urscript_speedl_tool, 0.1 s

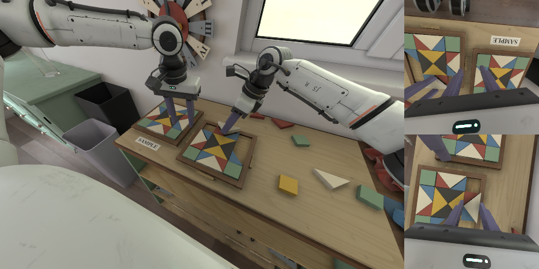R 97 357 387, -29 95 15, 45 0 89, 48. L -69 320 372, 2 100 9, -97 0 24, 52. Base. Head 27 46. Camera 424, 0 72 69, 100 0 0

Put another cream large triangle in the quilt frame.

speedl(in_tool([-0.012, 0.008, 0.018, 0.02, 0.00, -0.04]), a=5) # right
rq_move(170) # right
speedl(in_tool([0.000, 0.000, 0.000, 0.00, 0.00, 0.00]), a=5) # left
rq_move(151) # left
set_base([0.000, 0.000, 0.00])
set_head([0.00, 0.00])
